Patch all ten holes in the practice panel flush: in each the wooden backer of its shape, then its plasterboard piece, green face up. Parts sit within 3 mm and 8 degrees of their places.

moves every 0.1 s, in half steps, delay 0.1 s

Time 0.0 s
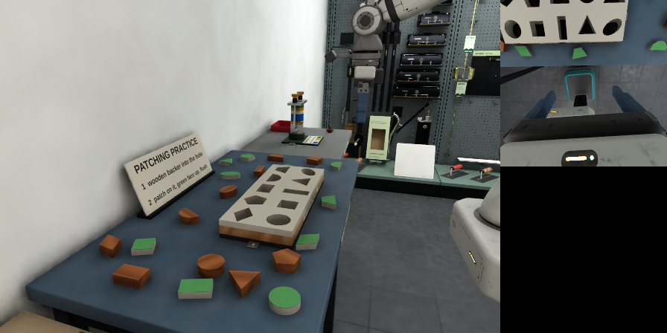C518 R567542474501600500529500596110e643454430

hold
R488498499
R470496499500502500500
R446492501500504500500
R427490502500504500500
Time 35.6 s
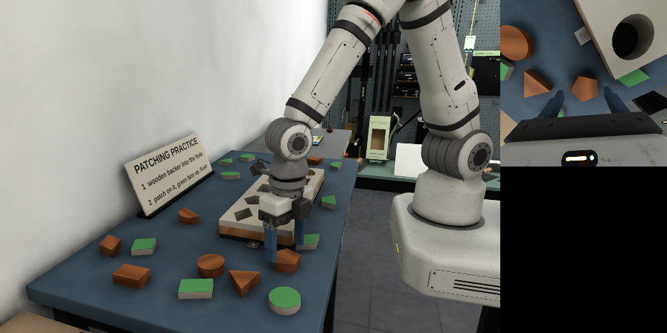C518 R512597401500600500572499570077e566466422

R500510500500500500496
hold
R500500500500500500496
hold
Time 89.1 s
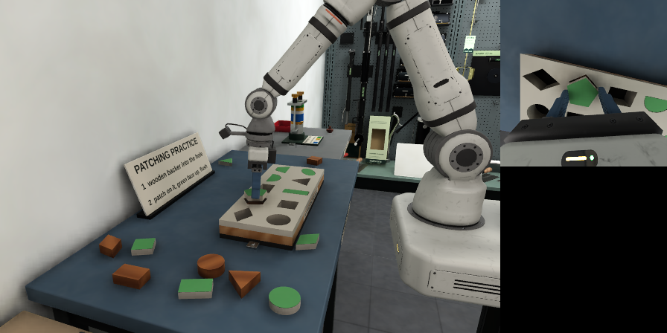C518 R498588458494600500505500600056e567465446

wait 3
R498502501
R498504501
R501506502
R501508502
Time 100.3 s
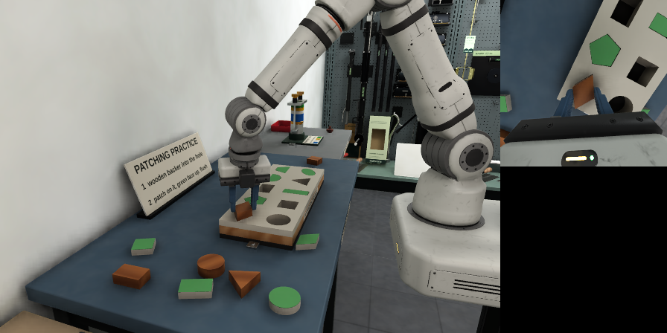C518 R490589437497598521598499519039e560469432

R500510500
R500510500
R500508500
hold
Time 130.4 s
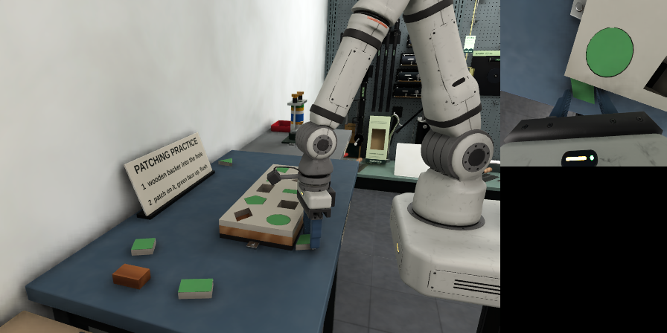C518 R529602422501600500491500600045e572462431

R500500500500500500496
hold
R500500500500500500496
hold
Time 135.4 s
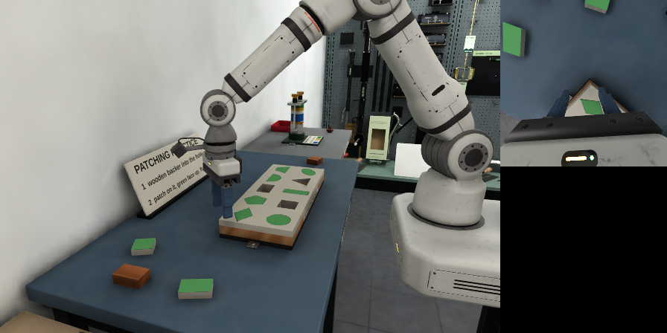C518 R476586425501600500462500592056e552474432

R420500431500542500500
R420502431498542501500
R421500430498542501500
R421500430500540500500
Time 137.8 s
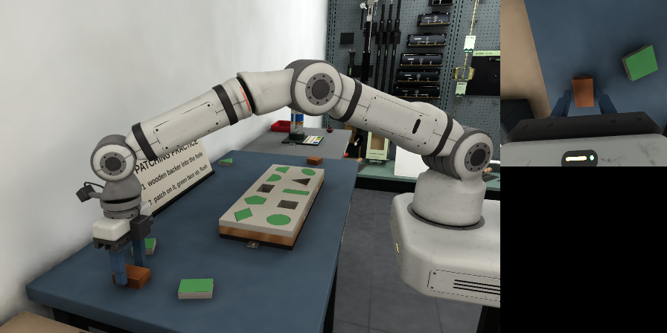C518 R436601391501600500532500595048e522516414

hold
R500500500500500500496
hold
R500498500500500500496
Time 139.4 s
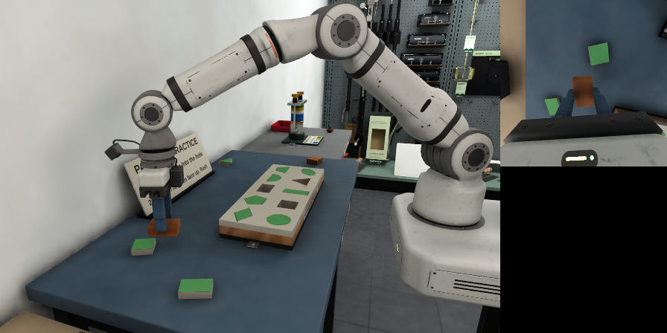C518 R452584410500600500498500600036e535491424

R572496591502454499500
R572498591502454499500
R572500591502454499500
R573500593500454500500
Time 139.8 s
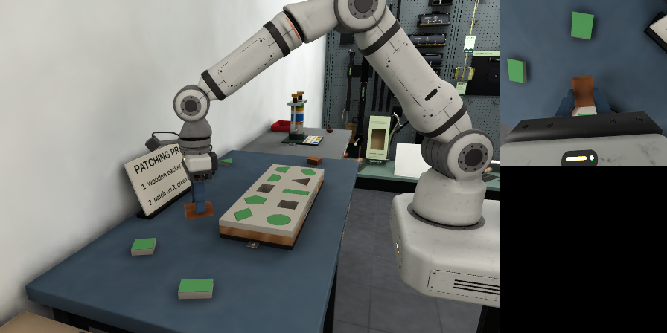C518 R467583429500600500465500594036e545479433

R572498591500454500500
R572498591502454499500
R572500591502452499500
R572500591502452499500
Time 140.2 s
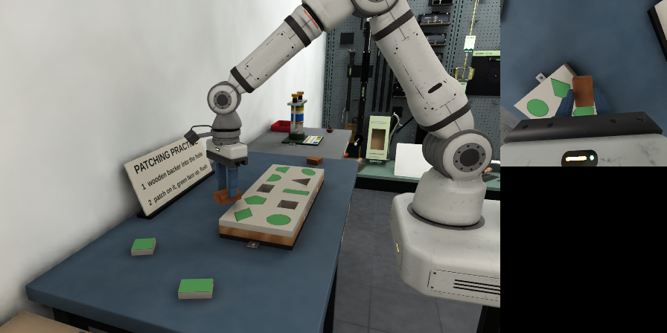C518 R482583449500600500436500577036e556471442

R574498592502454499500
R574500592502454499500
R570502588502454499500
R556508574502462499500
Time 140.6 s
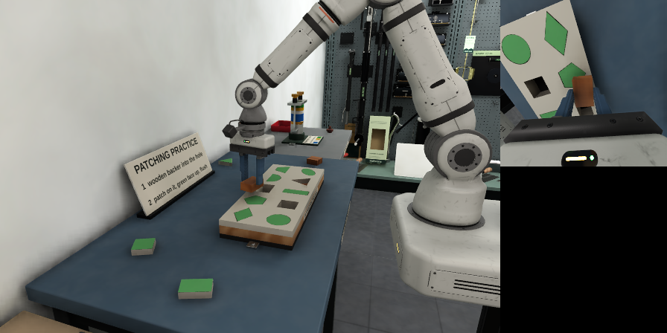C518 R498583468500600499414500551036e566466449

R542512555502472499500
R525516530502484499500
R511516512
R501512502500498500500
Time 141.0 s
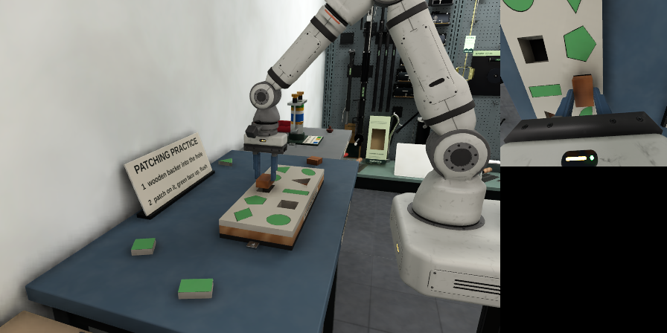C518 R505586478501600500407500536036e569465454

hold
R500500500
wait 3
R500500500
R501502502
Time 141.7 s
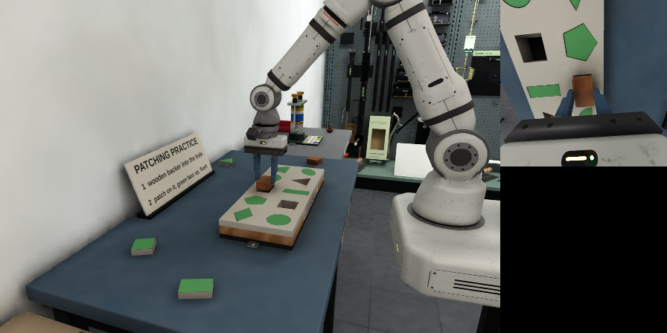C518 R505587478500600500406500535036e569465454

R501506502
R503510501
R502510499
R500510500
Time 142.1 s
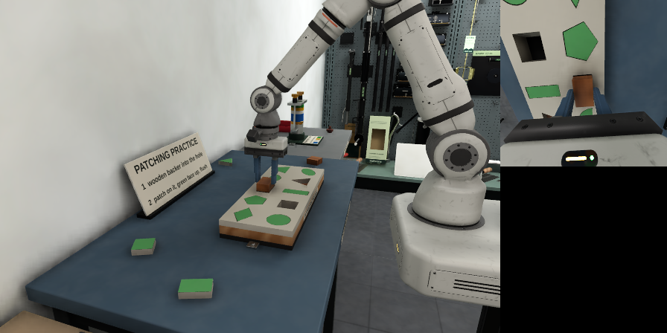C518 R506589478501600500406501535036e568466454

R500510500
R500512500
R500512500
R500510500
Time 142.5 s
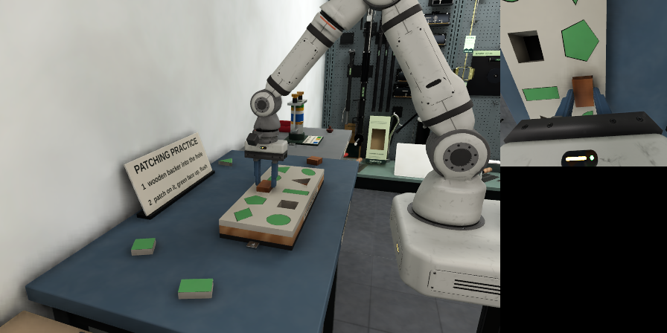C518 R506591478501600500406500535036e567466455

R500506500
hold
R500500500
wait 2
R500500500500498500510
R500500500500498500507
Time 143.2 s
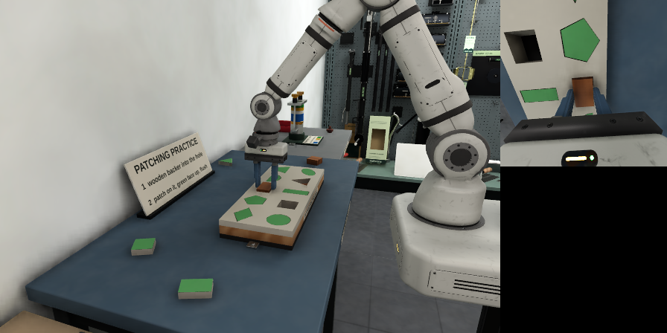C518 R506592478500600500406500535036e566467455

hold
hold
R497490495500502500513
R495472487500506500500
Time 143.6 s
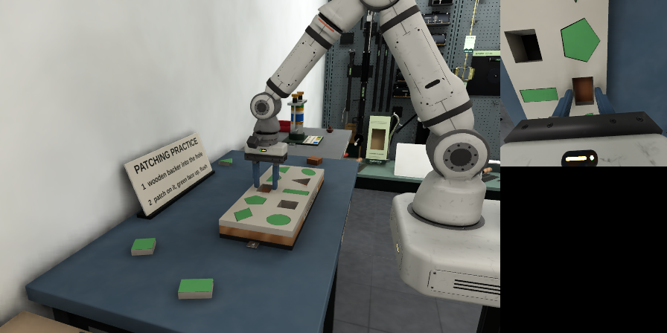C518 R505592478500600500406500534043e566467455

R487464466500512500500
R479470437500522500500
R467482414500530500500
R461492399500536500500
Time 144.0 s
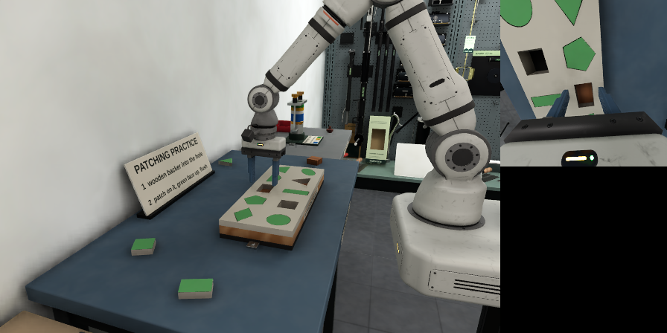C518 R503587471500600500410500543056e568465451

R459498395498538501500
R460500392498538501500
R460500392498538501500
R459500390497538499500
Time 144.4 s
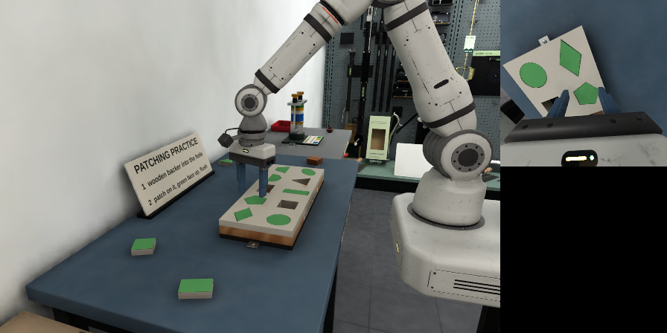C518 R494585450500600500424500565056e564466443

R458500393498540501500
R458500393500540500500
R460500392500538500500
R460500392498538501500
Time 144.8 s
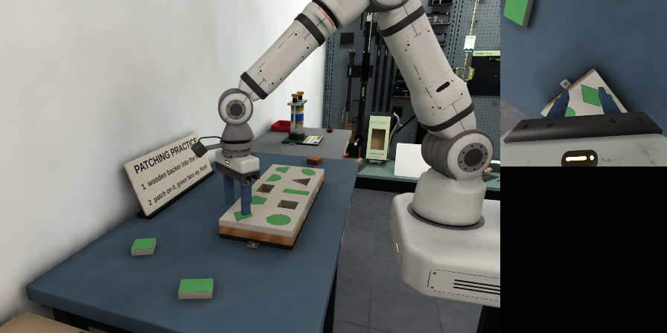C518 R486585427500600501445500584056e558470433

R458500393498538501500
R459500395498538501500
R460502392498538501500
R460504392498540501500
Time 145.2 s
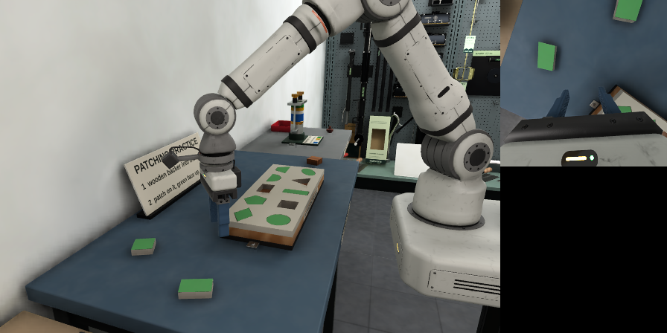C518 R477585405500600501470499595056e552475423

R465508406499534498500
R473516426499526498500
R482520453498518501500
R491520478
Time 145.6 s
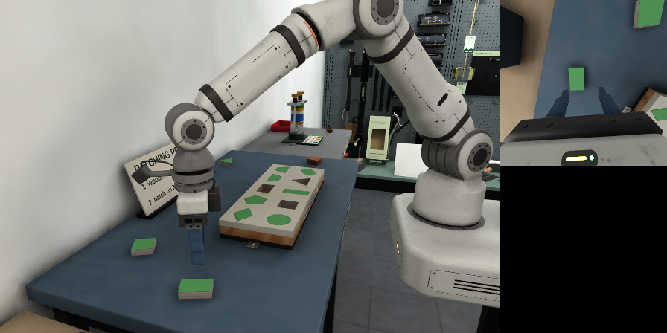C518 R470587385501600501494499600056e545484413

R497514495
hold
hold
R500500500
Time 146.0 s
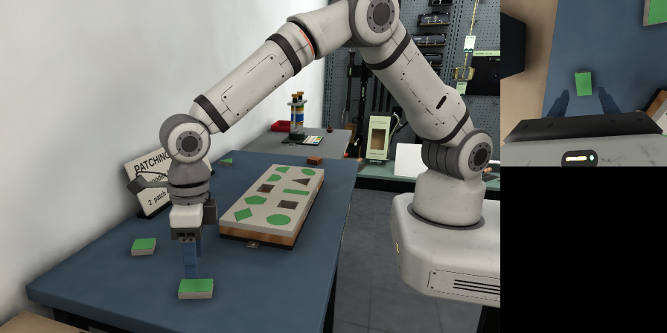C518 R469591382501600500498500600056e543486411

hold
R500500500
hold
hold
hold
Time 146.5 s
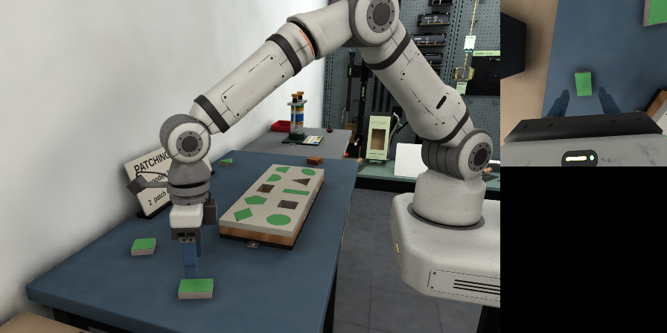C518 R469591382501600500498500600056e543486411

R500524500
R502548499
R502558499
R500548500500500500496
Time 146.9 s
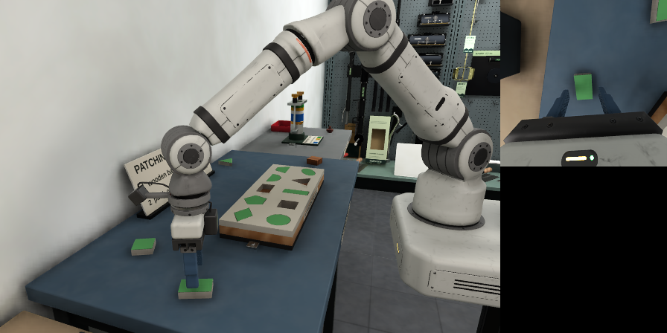C518 R469597382501600500498500600056e542488411

R501528502
R501512502
R500502500500500500496
hold
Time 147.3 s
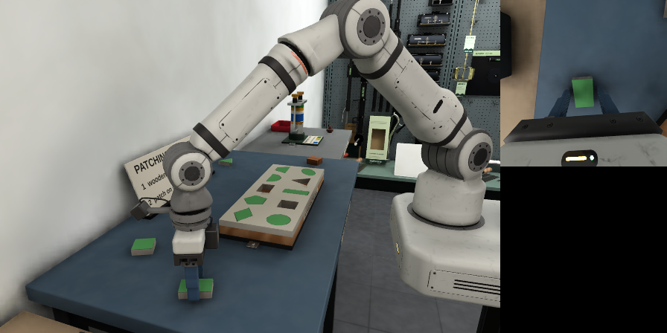C518 R469602382501600500498500600048e539491410

R500498500500500500496
hold
R502498499500500500496
hold
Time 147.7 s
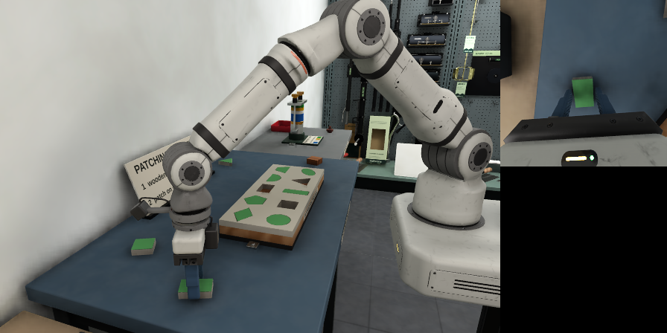C518 R469602382501600500498500600040e539491410

R500500500500500500496
hold
R500500500500500500496
R500496500
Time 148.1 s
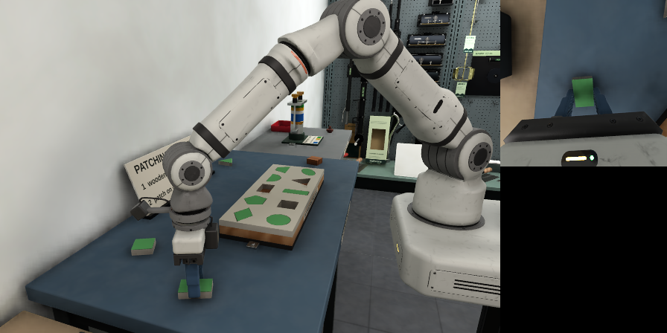C518 R469602382501600500498500600036e539491410

R501480502500500500496
R503460505500498500500
R509442522500492500500
R518434543500486500500
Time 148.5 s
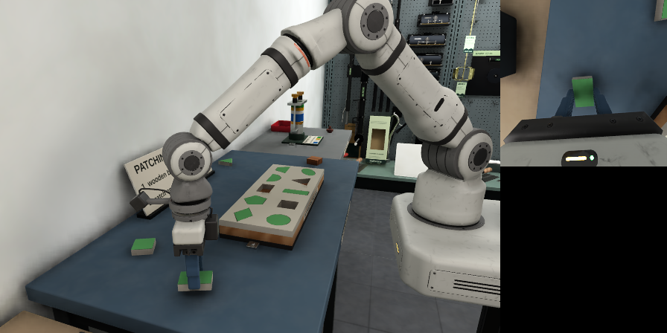C518 R469597383501600500497500600036e541489411

R526440568500478500500
R533456586500470500500
R536474596500466500500
R538486600502464499500
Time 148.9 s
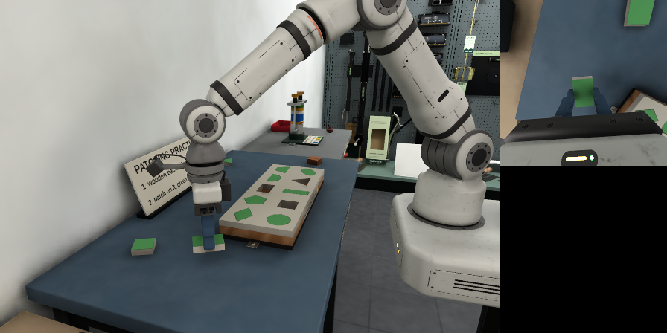C518 R475586398500600500479500598036e549479419

R539494601502464499500
R539498601502464499500
R537500602500464500500
R537500602500464500500
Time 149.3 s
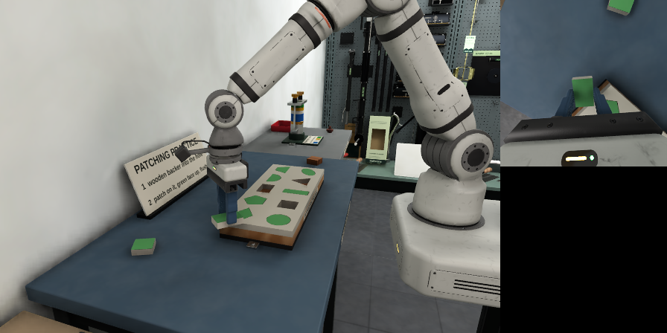C518 R483585419501600500454501589036e556472429

R539500601502464499500
R539500601503462501500
R539500601503462501500
R540500603502464499500
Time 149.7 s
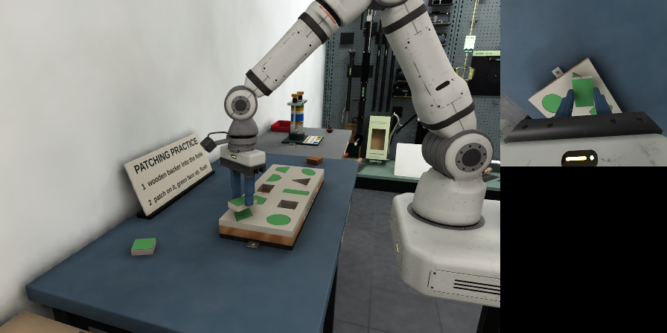C518 R491585440500600500432500574036e561467438

R540498603502464499500
R539498601500464500500
R539500601500464500500
R537504598502464499500
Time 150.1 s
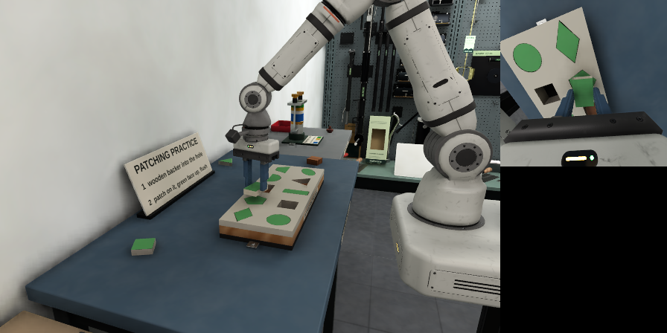C518 R499585462500600499416501554036e567465447

R531510581502470499500
R524514560502478499500
R513516534502488499500
R505514513
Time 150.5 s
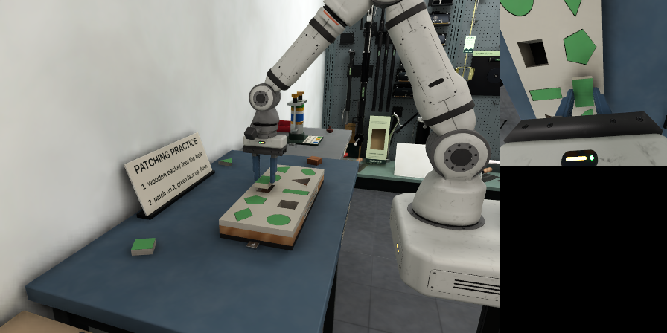C518 R505587477501600499407501536036e569465453

R501510502
hold
hold
hold
hold
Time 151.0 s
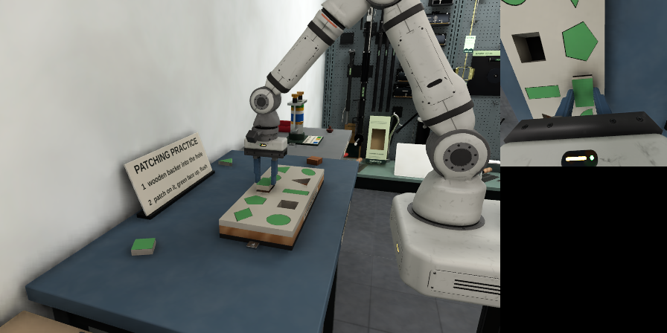C518 R505589478501600500407501536036e568466455

R500502500
R500504500500498500500
R500506500
R500508500
R500508500
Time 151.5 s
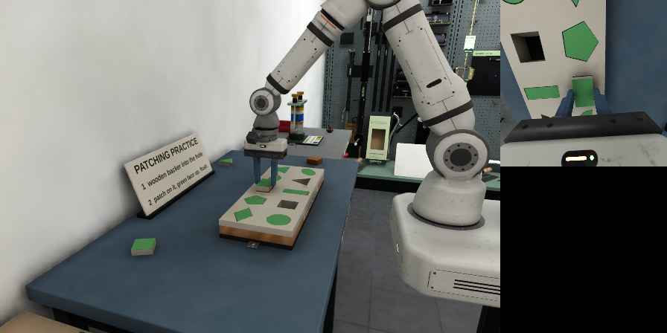C518 R505590478501600500406501535036e567466455

R500508500
R500508500
R502510499
hold
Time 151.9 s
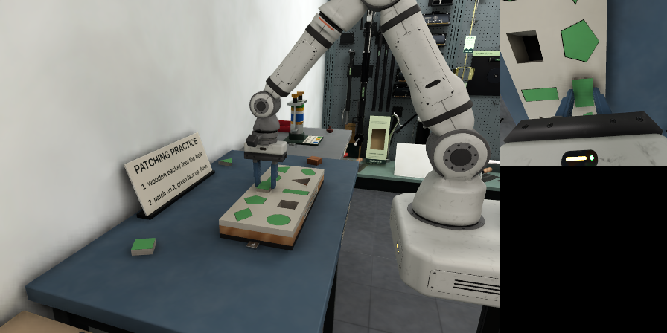C518 R505592478501600500406501535036e566467455

R500502500
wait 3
R500500500500500500510
R500500500500500500507
hold
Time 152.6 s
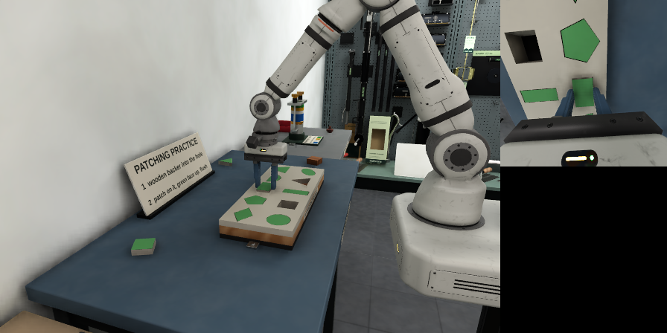C518 R505592478501600500406501535036e565467455

hold
R500490504500502500530
R497474513500506500500
R490464532498518501500
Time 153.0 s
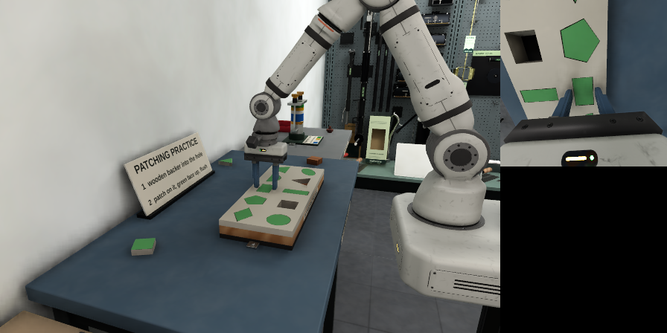C518 R505592478501600500406501535043e566467455

R479470560496532502500
R471482587496544502500
R466492601496550502500
R466498605497554504500
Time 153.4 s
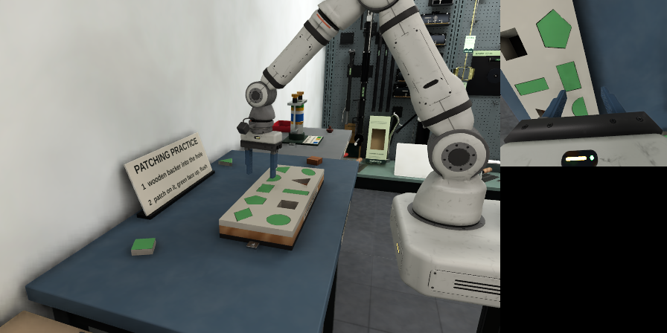C518 R501586490500600498416501554071e566468460

R465500606497554504500
R466500608497554504500
R463500607499554503500
R465500606500554504500
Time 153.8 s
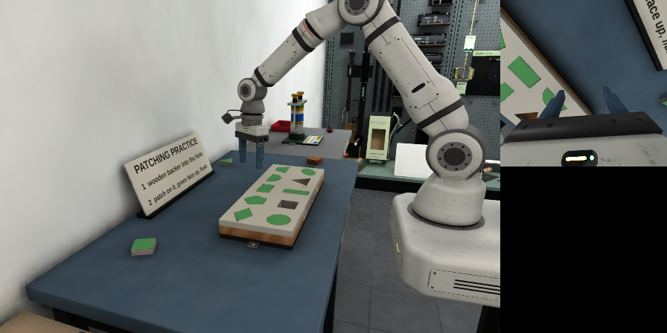C518 R494586512497600496443501582073e560475472

R465500606500554504500
R466500608500556504500
R464500609500556504500
R463500607501554506500
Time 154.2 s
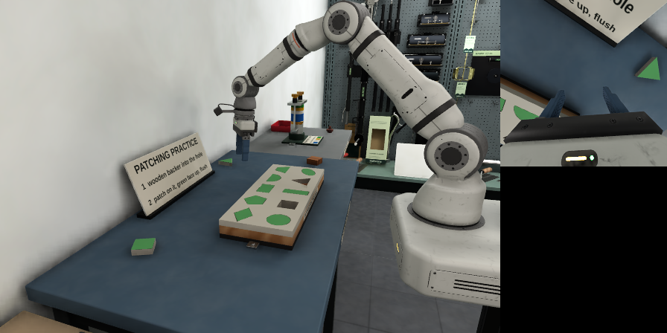C518 R486586534493600498480501598073e555485484

R466500608501554506500
R466500608501554506500
R466502608503554505500
R468508595502548504500
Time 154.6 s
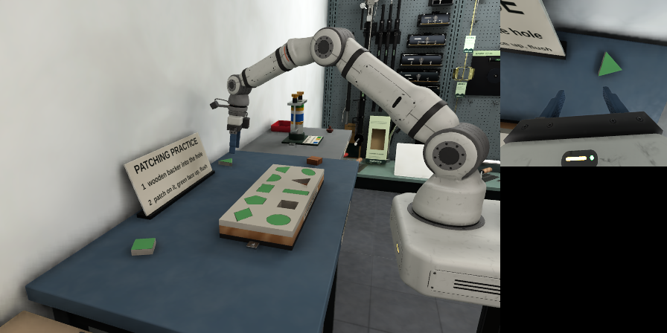C518 R479586557489599501519501598073e550500496

R475516574502538504500
R484520547502524504500
R492518524
R497512508503504501500
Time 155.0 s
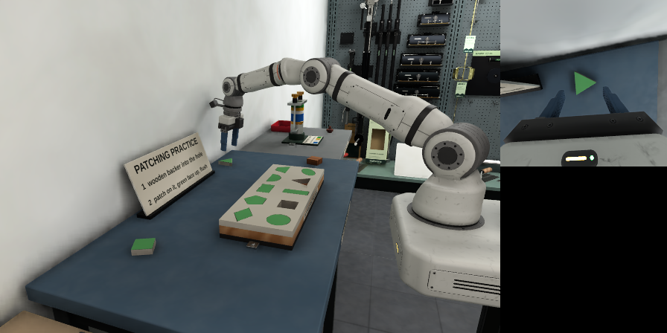C518 R473589573488599505546501589073e545518504

hold
R499502498
hold
hold
